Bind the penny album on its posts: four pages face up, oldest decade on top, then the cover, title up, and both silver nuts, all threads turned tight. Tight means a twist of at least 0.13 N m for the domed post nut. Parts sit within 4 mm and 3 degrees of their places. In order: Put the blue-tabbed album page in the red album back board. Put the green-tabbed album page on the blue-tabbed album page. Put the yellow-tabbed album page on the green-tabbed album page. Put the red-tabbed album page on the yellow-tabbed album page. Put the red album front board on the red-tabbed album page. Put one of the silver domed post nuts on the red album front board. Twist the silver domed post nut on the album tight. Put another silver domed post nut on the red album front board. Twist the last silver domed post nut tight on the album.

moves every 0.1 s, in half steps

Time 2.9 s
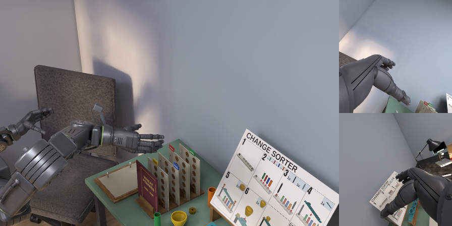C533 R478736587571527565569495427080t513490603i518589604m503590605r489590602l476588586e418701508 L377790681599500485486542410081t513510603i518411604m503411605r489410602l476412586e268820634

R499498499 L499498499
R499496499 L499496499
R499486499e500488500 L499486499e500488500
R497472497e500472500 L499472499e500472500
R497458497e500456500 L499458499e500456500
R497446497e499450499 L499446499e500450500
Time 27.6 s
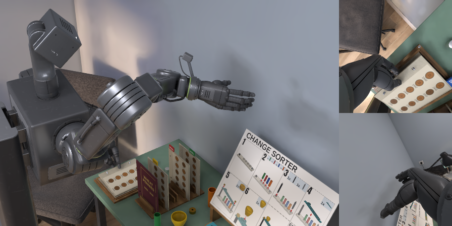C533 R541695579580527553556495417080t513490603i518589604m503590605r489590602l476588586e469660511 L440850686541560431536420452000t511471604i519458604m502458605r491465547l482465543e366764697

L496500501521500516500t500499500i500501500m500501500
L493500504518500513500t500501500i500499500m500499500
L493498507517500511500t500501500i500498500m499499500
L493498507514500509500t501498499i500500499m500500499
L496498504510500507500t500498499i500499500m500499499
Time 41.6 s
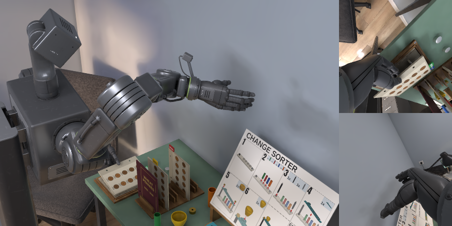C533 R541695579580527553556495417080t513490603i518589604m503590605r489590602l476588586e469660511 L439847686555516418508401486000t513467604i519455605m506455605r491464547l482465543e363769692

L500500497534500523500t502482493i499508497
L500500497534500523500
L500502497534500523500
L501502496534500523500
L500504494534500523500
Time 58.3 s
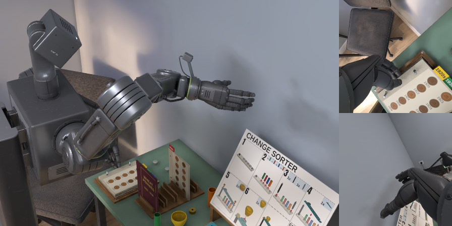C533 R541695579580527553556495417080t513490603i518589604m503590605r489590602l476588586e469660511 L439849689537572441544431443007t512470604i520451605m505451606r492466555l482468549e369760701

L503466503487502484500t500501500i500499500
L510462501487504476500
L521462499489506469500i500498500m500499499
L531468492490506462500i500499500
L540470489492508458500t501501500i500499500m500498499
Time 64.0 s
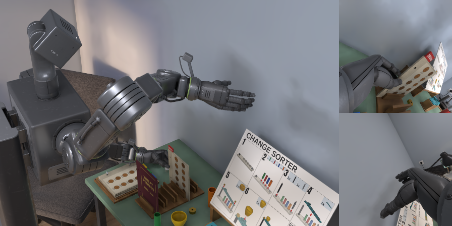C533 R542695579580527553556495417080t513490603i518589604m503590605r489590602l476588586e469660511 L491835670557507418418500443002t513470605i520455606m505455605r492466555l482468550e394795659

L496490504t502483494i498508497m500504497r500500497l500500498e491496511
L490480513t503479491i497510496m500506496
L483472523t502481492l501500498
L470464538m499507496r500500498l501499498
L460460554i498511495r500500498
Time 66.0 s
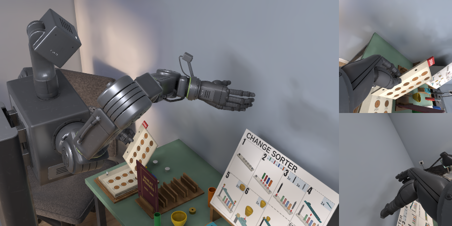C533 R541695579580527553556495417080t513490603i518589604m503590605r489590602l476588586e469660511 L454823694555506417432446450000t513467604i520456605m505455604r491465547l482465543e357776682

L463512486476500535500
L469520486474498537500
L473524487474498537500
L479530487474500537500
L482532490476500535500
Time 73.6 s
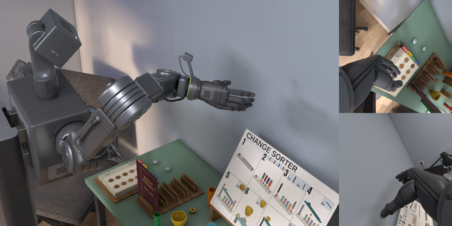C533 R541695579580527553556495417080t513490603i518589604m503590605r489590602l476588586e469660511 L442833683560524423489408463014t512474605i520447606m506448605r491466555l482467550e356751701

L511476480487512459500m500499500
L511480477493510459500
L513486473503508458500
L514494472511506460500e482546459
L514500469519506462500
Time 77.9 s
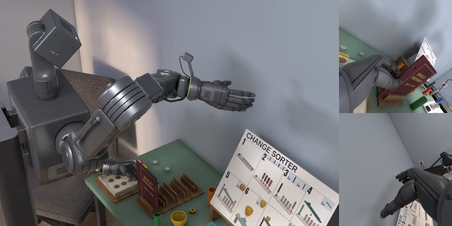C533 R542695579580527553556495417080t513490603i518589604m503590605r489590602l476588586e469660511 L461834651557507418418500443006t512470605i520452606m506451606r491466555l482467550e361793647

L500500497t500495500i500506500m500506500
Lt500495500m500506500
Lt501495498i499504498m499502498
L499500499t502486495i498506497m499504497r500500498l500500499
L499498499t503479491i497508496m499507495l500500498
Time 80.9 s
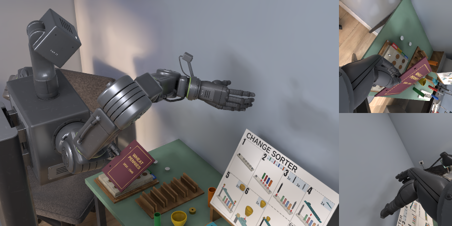C533 R541695579580527553556495417080t513490603i518589604m503590605r489590602l476588586e469660511 L441832683555505417466410472000t512467605i519455605m507455605r492465547l482465543e353762693

L491530514477500537500
L491530514476500535500
L490528513476498535500
L491526511479498532500
L494522508481498527500
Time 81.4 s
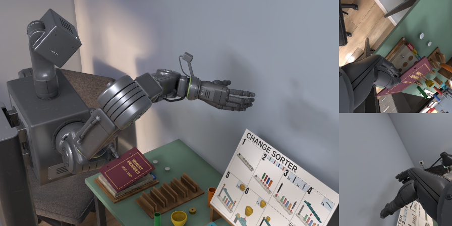C533 R541695580580527553556495417080t513490603i518589604m503590605r489590602l476588586e469660511 L439838686554504416492401490000t512467605i519455605m507455605r492465547l482465543e361764695

L494516506486500520500
L497510503490500513500
L497504500496500507500t501479491i499510497m498508496r500499500
hold
hold
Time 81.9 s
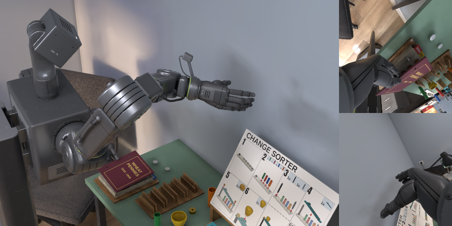C533 R541695580580527553556495417080t513490603i518589604m503590605r489590602l476588586e469660511 L439841687554503416503400498000t512467605i520456606m506455605r492464547l482465543e364766695

hold
hold
hold
L500498497
hold
hold
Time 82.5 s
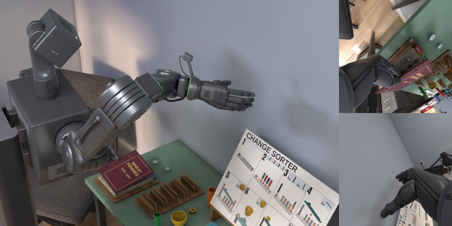C533 R541695579580527553556495417080t513490603i518589604m503590605r489590602l476588586e469660511 L439841687554504416503400497000t511467605i520456606m506455605r492464547l482465543e364766695

Lt503479491i498508497
hold
hold
L499500499499500501500
hold
L499502499497500506500
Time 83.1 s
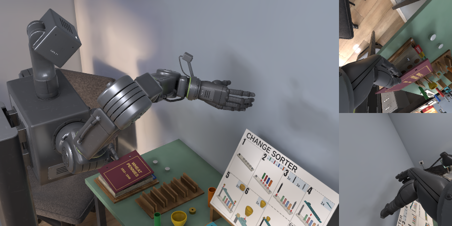C533 R541695579580527553556495417080t513490603i518589604m503590605r489590602l476588586e469660511 L439841687554504416503400498000t512467605i521456606m506455605r492464547l482465543e365766695

L499504501493500510500
L499506501491500511500
L497508503491500511500
L497510500497500511500
L499510499504500513500e510492510
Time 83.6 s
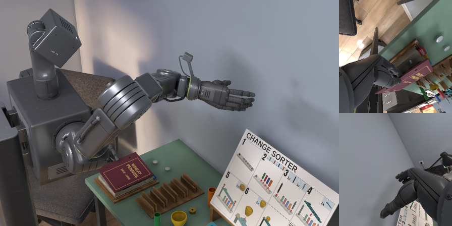C533 R541695580580527553556495417080t513490603i518589604m503590605r489590602l476588586e469660511 L438843688554504416511401503000t512467605i521456606m506455605r492464547l482465543e368768695

L499510499514500514500
L499508499523500517500t504478491i497508496
L499506499528500520500
L500506497531500523500
L500504497534500523500
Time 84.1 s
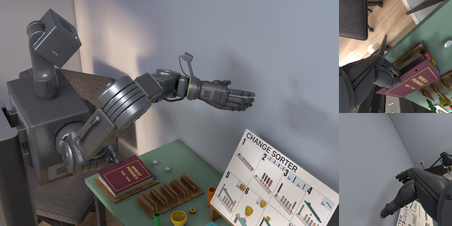C533 R541695579580527553556495417080t513490603i518589604m503590605r489590602l476588586e469660511 L438846688552525418525404487000t512466605i520455606m506454606r492464547l482465543e367763699

L500504497535500524500t504480491i497510496m499511495
L501500496535500524500
L501498496535500524500
L501496496534500523500t504482492i498512495m498513493
L499496499531500520500
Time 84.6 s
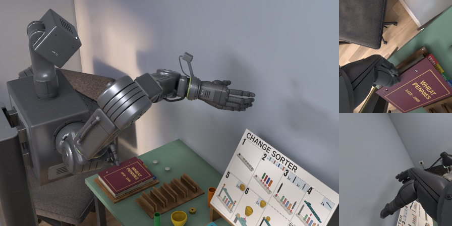C533 R541695579580527553556495417080t513490603i518589604m503590605r489590602l476588586e469660511 L438847688546551427540415465000t512464604i519454606m507452607r492464547l482465543e368758702

L497500500525500517500t502489496i499508497m498508496
L496502501520498514500t500498499i499501499m500502499
L494504503516498513500t500501500i499499500m501499500
L493506504514500511500i500498500m501498500
L496504504513500507500i499500500m500499500
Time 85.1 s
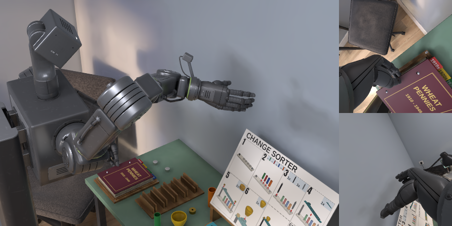C533 R541695579580527553556495417080t513490603i518589604m503590605r489590602l476588586e469660511 L438848689538569439550429451003t511467605i520453606m507451607r492464547l482465543e370758703

L500504503510500507500t501500500i499499500m500499500
L503504500507500504500t501503500i499496500m500497500r500500501l500500501
L504504499m500498499r500501502l500501502
L506502497i500498500r500501503l500501503
L504502499r500502502l501501502
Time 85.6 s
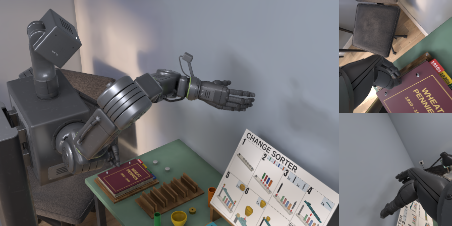C533 R541695579580527553556495417080t513490603i518589604m503590605r489590602l476588586e469660511 L438849689536573442552433447007t512469604i519449606m506449606r492464548l481465544e372759702

Lr500500502l500500501
L501500499r500500501l500500501
hold
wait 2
L499494499
L497488500t501501500
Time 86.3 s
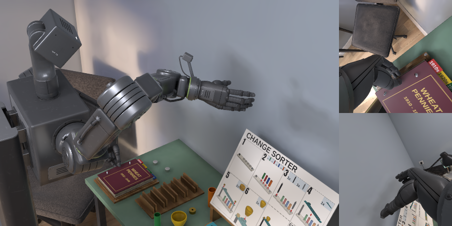C533 R541695579580527553556495417080t513490603i518589604m503590605r489590602l476588586e469660511 L439849689536573442552433447008t512470604i519450606m506449606r492465551l481466546e372759702

L499478501503502500500
L501472504503506500500t500502500i501499500m499500500r500500502l500500501
L507470507507512499500i501499499r500502503
L517472509511520497500t500503500i501498499m499499499r500501504l500500501
L525478509517528497500l501501503
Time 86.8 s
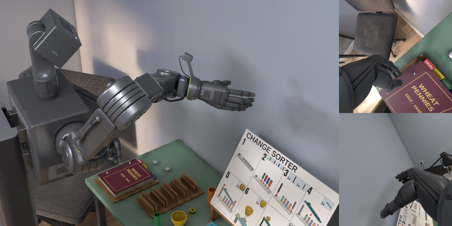C533 R541695579580527553556495417080t513490603i518589604m503590605r489590602l476588586e469660511 L440843691532576443547435440011t512472604i520449605m505448605r492466554l481466547e372757704

L532484507518536496500t500503500i500498500m500498499
L535488507521538496500t500503500i500497500m500497500
L538490507523540494500t500503500r500500501
L537488509523540494500t500504500i500496500m500496500
L538490507523540494500
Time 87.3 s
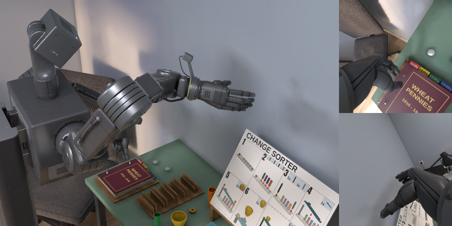C533 R541695579580527553556495417080t513490603i518589604m503590605r489590602l476588586e469660511 L447841693519583448526444421019t512476604i520445605m505445605r492466555l482467550e377759704

L537490509524540496500t500504500i500496500m500496500
L537490506524540496500
L538490507523540494500t500503500i500497500m500497500e527502502
L537492506523540494500e527500502
L535492507523540494500t501502500i500498500m500498500
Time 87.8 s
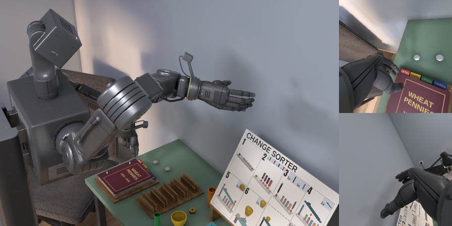C533 R541695579580527553556495417080t513490603i518589604m503590605r489590602l476588586e469660511 L456840696507592460494461408028t512481604i520440605m505440605r492466556l482467550e383760704

L535492507523540494500
L535494507523540494500
L537496506523538494500t500501500
L535498504523538494500
L535496507523540494500
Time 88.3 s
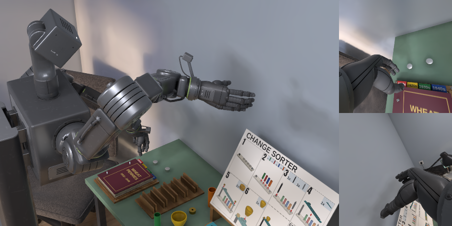C533 R541695579580527553556495417080t513490603i518589604m503590605r489590602l476588586e469660511 L464839698500597476465478409030t513482604i520439605m505439605r492466556l482467550e387761703

L535496507523540494500
L535496507524540496500
L534498506523538494500
L534500506523538494500
L528508506518534496500
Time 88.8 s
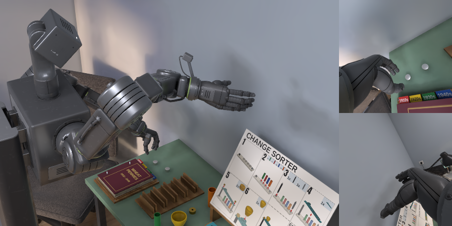C533 R541695579580527553556495417080t513490603i518589604m503590605r489590602l476588586e469660511 L472839700499600492440493420030t513482604i520439605m505439605r492466556l482467550e391762702

L524518504516528496500
L514532503511520497500
L508538500507512499500
L503534500e513512490
L499524499e511508494
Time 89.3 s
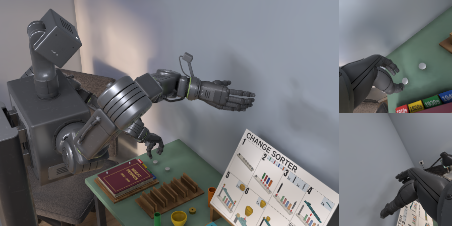C533 R541695579580527553556495417080t513490603i518589604m503590605r489590602l476588586e469660511 L476846701499600500429500430030t513482604i520439605m505439605r492466556l482467550e394765700

L499512499
L499504499
hold
L497500500
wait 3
L499504499
L500508500
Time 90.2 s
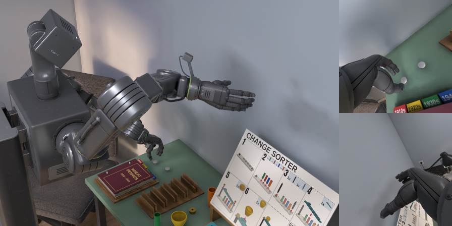C533 R541695579580527553556495417080t513490603i518589604m503590605r489590602l476588586e469660511 L475848701499600500429500429030t513482604i520439605m505439605r492466556l482467550e395765700

L500518500
L500524500500502497500
L500528500
L500526500
L500520500
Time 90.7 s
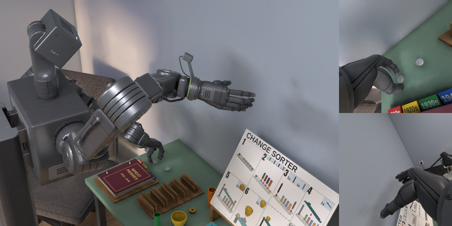C533 R541695579580527553556495417080t513490603i518589604m503590605r489590602l476588586e469660511 L476853702500600500429500430030t513482604i520439605m505439605r492466556l482467550e396768698

L500514497
hold
hold
L497500500
Lt500498500i500502500m500502500
Lt500492500i500508500m500508500
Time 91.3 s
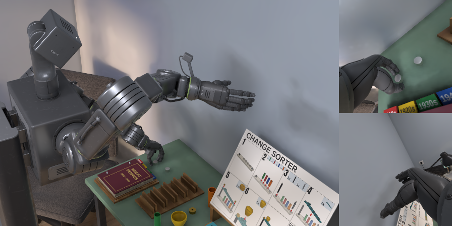C533 R541695579580527553556495417080t513490603i518589604m503590605r489590602l476588586e469660511 L476855701501600500429500430029t513481604i520440605m505440605r492466556l482467550e396769697

Lt500495500i500505500m500504500
L499500499t500494499i500502499m500502499r500500499
Lt500499500i500502500m500502500r499500500
Lt500497500i500504500m500504500
Li500503501
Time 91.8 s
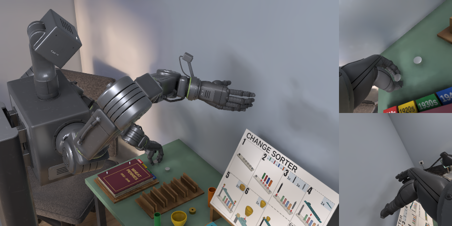C533 R541695579580527553556495417080t513490603i518589604m503590605r489590602l476588586e469660511 L476855701501600500429500430016t513475604i520446605m505446605r491466555l482467550e396769697

Lt500497500i500504500m500504500
Li500501500m500501500
Lt500493498i499503499m500502499r500500499l500500499
Lt501489496i499504498m500504498r501500497l500500498
Lt501489496l501500498
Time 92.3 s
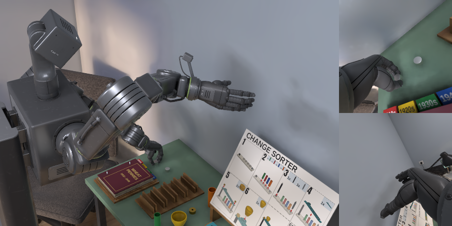C533 R541695579580527553556495417080t513490603i518589604m503590605r489590602l476588586e469660511 L476855701501600500429500430013t513473604i520448605m506447605r492466554l482467549e396769697

Lt501489497i499506498m499506498l501500498
Lr500500498l501500498
Lr500500498
Lr500500498l500500498
hold
L500500500r500500498l500500498
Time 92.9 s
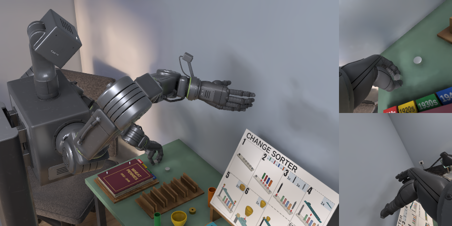C533 R541695579580527553556495417080t513490603i518589604m503590605r489590602l476588586e469660511 L476855701501600500429500430013t513473604i520448605m505448605r492466551l482467546e396769697

hold
hold
Lt500489497r499499498l500499499
L499496499
L499488499
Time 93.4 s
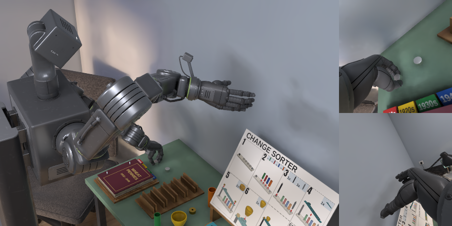C533 R541695579580527553556495417080t513490603i518589604m503590605r489590602l476588586e469660511 L476855701501600500429500430013t513473604i519448605m505448605r491466548l482466544e396769696

L496474499
L494458497
L482448490
L465444481r500499499l500499499
L439450467e452466525
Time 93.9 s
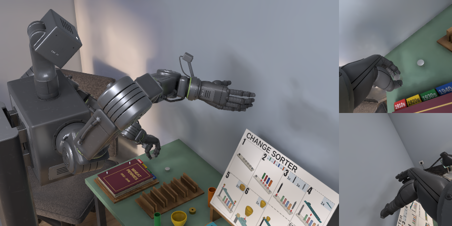C533 R542695579580527553556495417080t513490603i518589604m503590605r489590602l476588586e469660511 L472845699501600500429501430013t513473604i519448605m505448605r491465547l482465543e392765700

L418460457
L403472450
L396482446
L390490443
L389496442
